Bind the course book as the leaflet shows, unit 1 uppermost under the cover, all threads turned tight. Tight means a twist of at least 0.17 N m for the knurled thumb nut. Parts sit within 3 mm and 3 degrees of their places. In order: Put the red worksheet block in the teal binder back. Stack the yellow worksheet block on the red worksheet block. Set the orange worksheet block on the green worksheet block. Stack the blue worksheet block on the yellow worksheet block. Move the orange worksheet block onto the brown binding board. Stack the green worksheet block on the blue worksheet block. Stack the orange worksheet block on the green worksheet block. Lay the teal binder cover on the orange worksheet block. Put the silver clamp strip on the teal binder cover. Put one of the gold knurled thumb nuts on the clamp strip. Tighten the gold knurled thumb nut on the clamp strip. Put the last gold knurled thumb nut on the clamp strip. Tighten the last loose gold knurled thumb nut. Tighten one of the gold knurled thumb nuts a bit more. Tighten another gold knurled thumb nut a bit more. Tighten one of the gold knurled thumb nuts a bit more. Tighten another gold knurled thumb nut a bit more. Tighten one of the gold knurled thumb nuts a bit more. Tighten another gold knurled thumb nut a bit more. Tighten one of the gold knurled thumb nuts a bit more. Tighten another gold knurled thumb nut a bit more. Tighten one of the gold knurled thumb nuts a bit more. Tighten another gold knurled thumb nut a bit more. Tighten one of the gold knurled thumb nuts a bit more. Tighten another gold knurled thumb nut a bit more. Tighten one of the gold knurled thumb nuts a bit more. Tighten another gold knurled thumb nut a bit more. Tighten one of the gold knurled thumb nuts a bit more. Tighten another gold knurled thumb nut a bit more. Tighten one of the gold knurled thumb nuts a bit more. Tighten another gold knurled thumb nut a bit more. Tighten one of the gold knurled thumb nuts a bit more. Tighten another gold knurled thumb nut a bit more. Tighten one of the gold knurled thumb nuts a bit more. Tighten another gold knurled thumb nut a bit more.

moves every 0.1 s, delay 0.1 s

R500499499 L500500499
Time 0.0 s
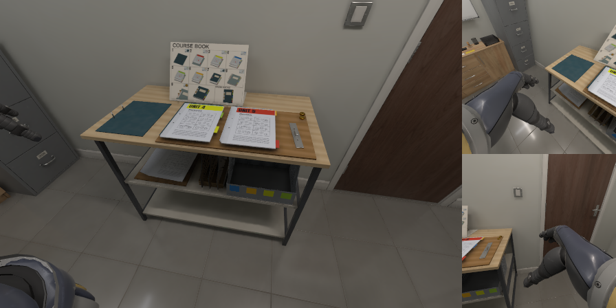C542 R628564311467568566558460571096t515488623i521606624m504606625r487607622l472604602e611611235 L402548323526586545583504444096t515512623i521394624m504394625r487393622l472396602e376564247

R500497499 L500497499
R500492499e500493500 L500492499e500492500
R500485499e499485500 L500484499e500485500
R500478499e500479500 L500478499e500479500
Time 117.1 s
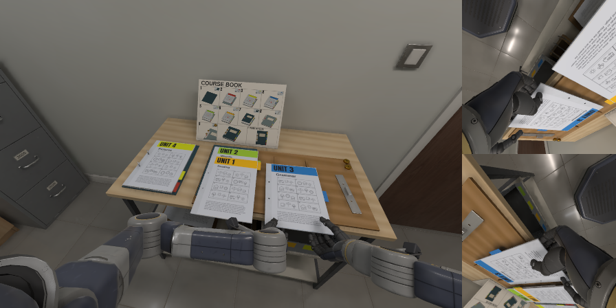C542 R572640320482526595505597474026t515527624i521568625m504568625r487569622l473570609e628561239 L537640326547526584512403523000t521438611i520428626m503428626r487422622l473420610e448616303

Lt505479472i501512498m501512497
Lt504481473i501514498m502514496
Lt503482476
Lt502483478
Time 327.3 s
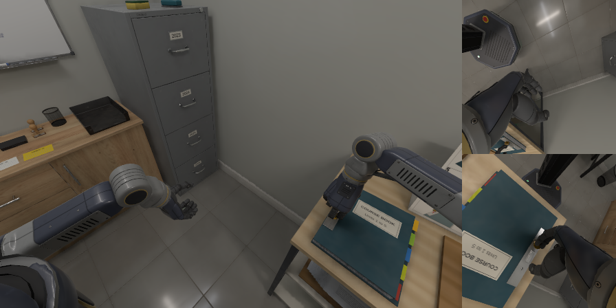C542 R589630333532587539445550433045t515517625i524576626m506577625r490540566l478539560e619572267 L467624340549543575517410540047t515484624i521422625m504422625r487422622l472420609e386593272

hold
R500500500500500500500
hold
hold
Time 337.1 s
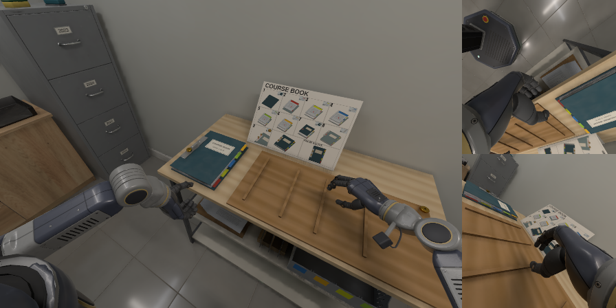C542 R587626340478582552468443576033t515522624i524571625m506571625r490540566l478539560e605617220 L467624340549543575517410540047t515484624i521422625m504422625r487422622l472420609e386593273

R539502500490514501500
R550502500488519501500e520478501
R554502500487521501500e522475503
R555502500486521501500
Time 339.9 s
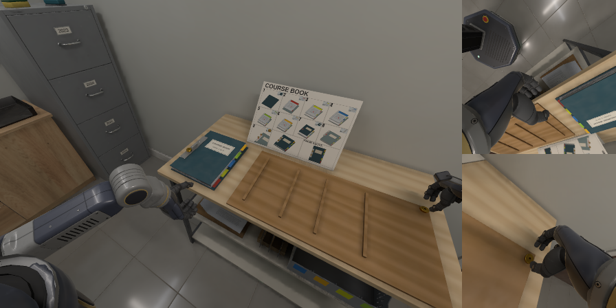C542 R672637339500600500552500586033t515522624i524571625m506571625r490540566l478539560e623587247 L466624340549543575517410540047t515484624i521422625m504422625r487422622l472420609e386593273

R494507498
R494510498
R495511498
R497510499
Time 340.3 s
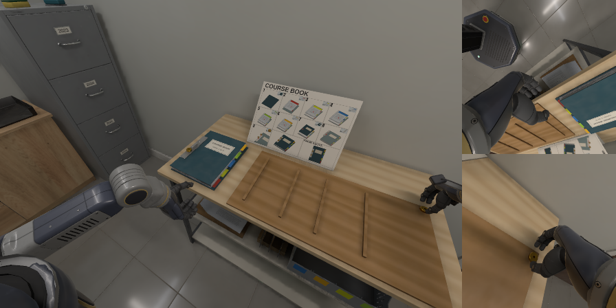C542 R670642339500600500552500586033t515522624i524571625m506571625r490540566l478539560e622589246 L466624340549543575517410540047t515484624i521422625m504422625r487422622l472420609e386593273

R499507499e500500501
hold
hold
R499499499
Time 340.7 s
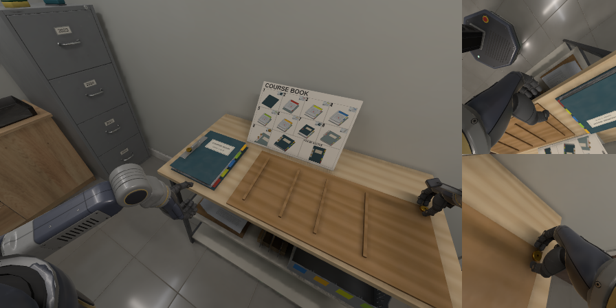C542 R669644339500600500552500586033t515522624i524571625m506571625r490540566l478539560e622589246 L466624340549543575517410540047t515484624i521422625m504422625r487422622l472420609e386593273

hold
Rt500504500i500496500m500497500
Rt500512500i500488500m500489500
Ri500488500m500489500
Rt500501500i500499500m500499500
Rt501505498i499500499m500499498r500500499l501500498
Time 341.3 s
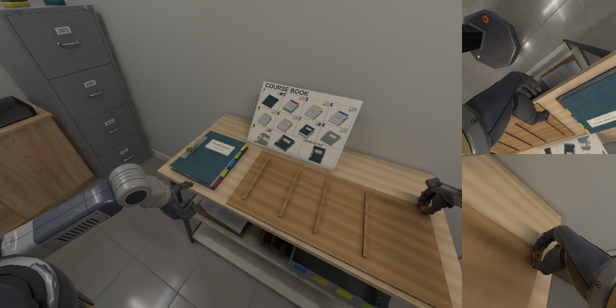C542 R669644339500600500552500586018t515529625i524561626m507564626r490540566l478539560e622589246 L466624340549543575517410540047t515484624i521422625m504422625r487422622l472420609e386593273

Rt501511496i499498498m499496497r500500497
Rt501513496i499495498m499494497l501500497
Ri499495499m500492498r500500497
Rt500506499i500497500m500494499r500500497l501500497
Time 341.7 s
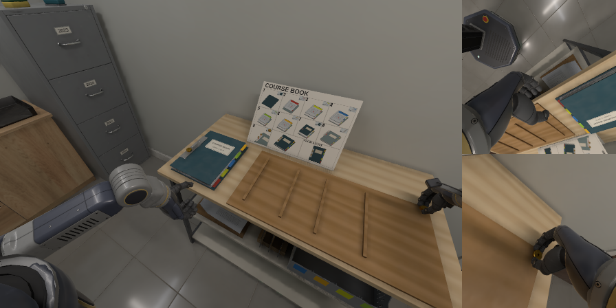C542 R669644339500600500552500586017t516532623i523562624m506565625r490540563l479539557e622589246 L466624340549543575517410540047t515484624i521422625m504422625r487422622l472420609e386593273

Rr500500497
Ri500498499r500500497l500501498
R500498499t500509498i500497499m500494498r500500497l500500498
R500495499
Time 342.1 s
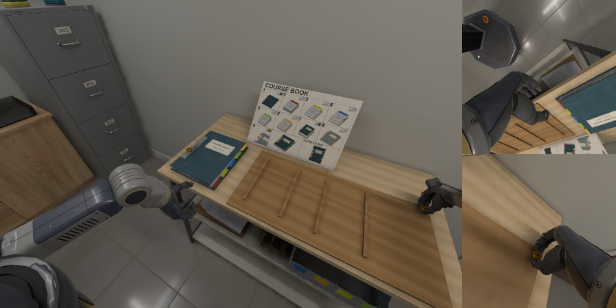C542 R669644339500600500552500586017t515530624i524561625m506565625r490540560l479540554e622589246 L466624340549543575517410540047t515484624i521422625m504422625r487422622l472420609e386593273

R499490499r500501498l500501498
R498485499
R494482499500498500500
R482484499500490500500r499501499l500501499
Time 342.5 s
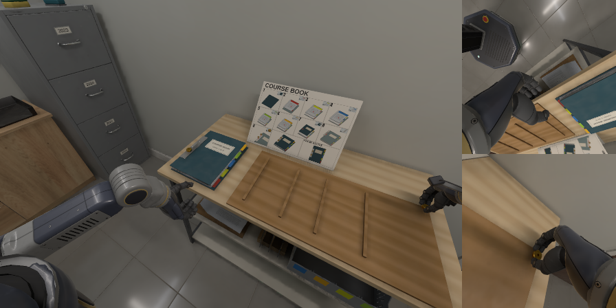C542 R669640339500600500552500586017t515531624i524561625m506565625r490541558l479540552e623588245 L466624340549543575517410540047t515484624i521422625m504422625r487422622l472420609e386593273

R467488499500482500500
R454492499500476500500e500506487
R448493499500471500500t500510497i499497499m500493497r500501499l500501499e499506488
R445494499500470500500t500512497i499496499m500492497e499506493
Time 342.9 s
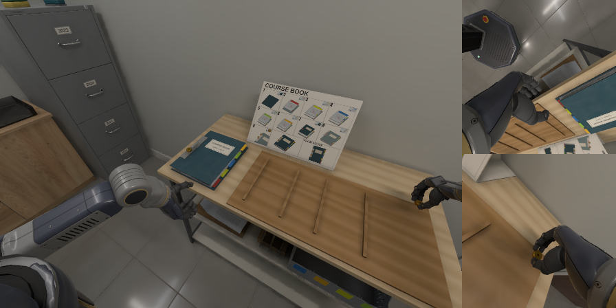C542 R656635339500600500530500595017t515531624i524561625m506565625r490541557l478541551e623589240 L466624340549543575517410540047t515484624i521422625m504422625r487422622l472420609e386593273

R444495499500470501500t500513496m500491497r500502499e498506498
R444495499500469501500e497506502
R445494499500469500500e497504507
R444495499499470500500e498501510
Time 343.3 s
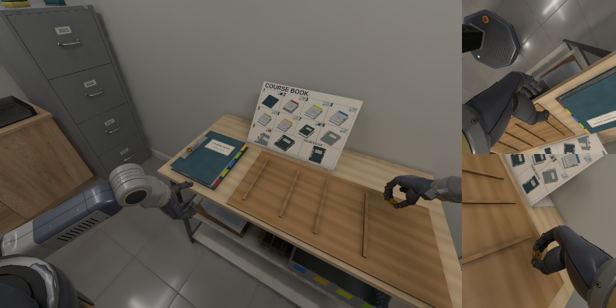C542 R633633339500600500484500599016t515531624i524560625m507565625r490543556l478542551e623592238 L466624340549543575517410540047t515484624i521422625m504422625r487422622l472420609e386593273

R444495499499470501500e498500514
R444495499500470501500e497501518
R445494499500470501500e495500521
R445495499500470500500t500510497i499497499m499492497e494499524
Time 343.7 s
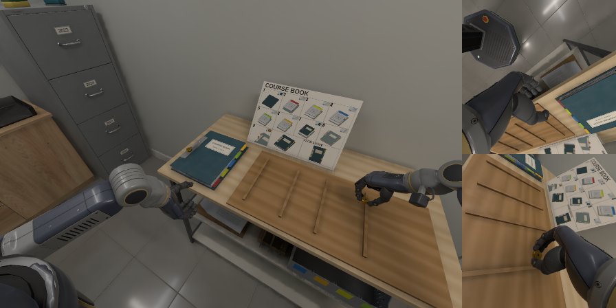C542 R609631339501600500442500582016t515531624i524560625m507565626r490543556l478542551e622592243 L466624340549543575517410540047t515484624i521422625m504422625r487422622l472420609e386593273

R447495499500471500500t500509498e494497526
R457496499500476501500t500508498i499498499m499493497e494497523
R470496499500483501500t500510497i500497499m500492497
R485497499500492500500t500509497i500498499m500493497
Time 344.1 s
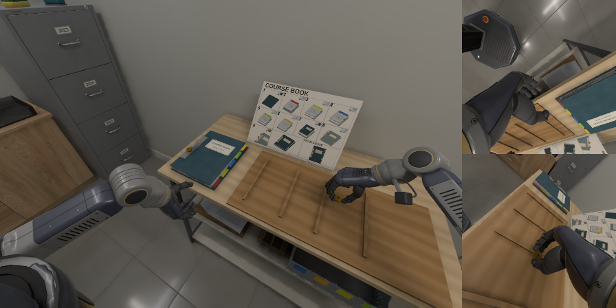C542 R587629338500600500414500551017t515531624i523560625m506564625r490543556l478542551e619591253 L467624340549543575517410540047t515484624i521422625m504422625r487422622l472420609e386593272

R495499499500498500500i500498500
hold
hold
hold
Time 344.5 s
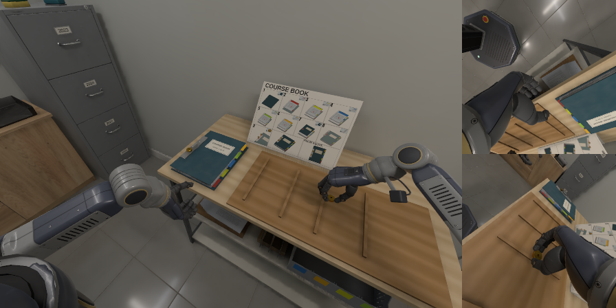C542 R583629338500600500410500544017t515530624i524560625m507564625r490543556l478542551e619591255 L466624340549543575517410540047t515484624i521422625m504422625r487422622l472420609e386593272

hold
R501499499
hold
hold
hold
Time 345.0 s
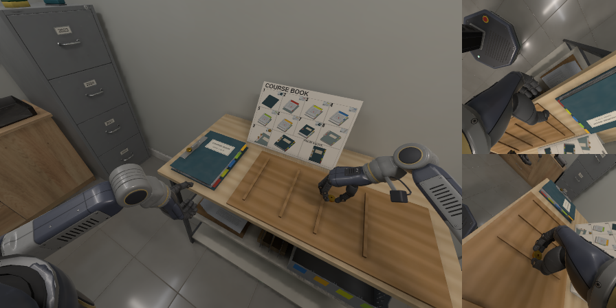C542 R583628338500600500410500544017t515530624i524560625m507564625r490543556l478542551e619591255 L467624340549543575517410540047t515484624i521422625m504422625r487422622l472420609e386593272

B501502500
B503507502
B507514504
B511521506
B515529508
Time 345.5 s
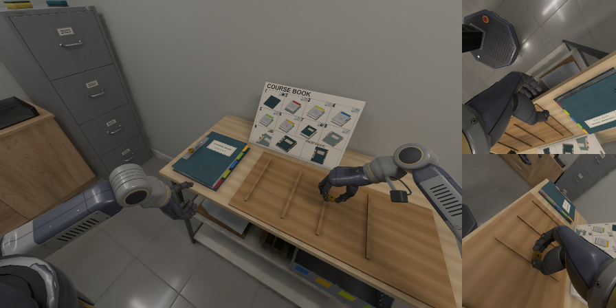C541 R583629339500600501410500545017t515530624i524560625m507564625r490543556l478542551e616591258 L466624340549543576517410540047t515484624i521422625m504422625r487422622l472420609e383593274

B519536511
B522541512
B524546513
B525551515
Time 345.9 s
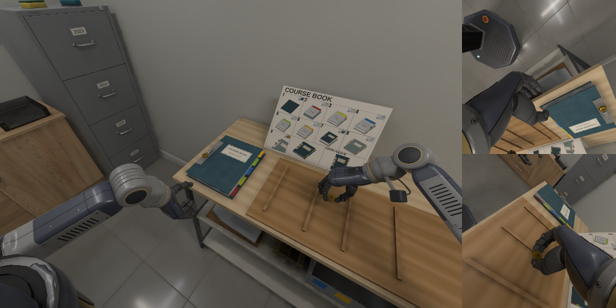C542 R583629339500600500410500544017t515530624i524560625m507564625r490543556l478542551e618591256 L466624340549543575517410540047t515484624i521422625m504422625r487422622l472420609e385593273

R499499499 B527556516
B529559517
B531561518
B532562518
